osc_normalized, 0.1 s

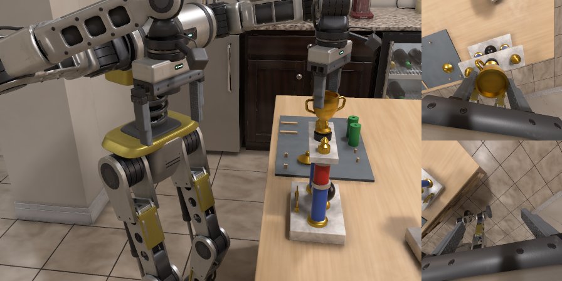R 393 -320 366, 0 0 -100, 0 -100 0, 110. L 484 66 317, 0 0 -100, 1 -100 0, 57. Camera 886 -790 668, -59 68 -44, 76 65 -3

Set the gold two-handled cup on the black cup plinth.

[0.000, 0.000, 0.000, 0.000, 0.000, 0.000, -1.00, 0.000, 0.000, 0.000, 0.003, 0.000, -0.330, 0.15]
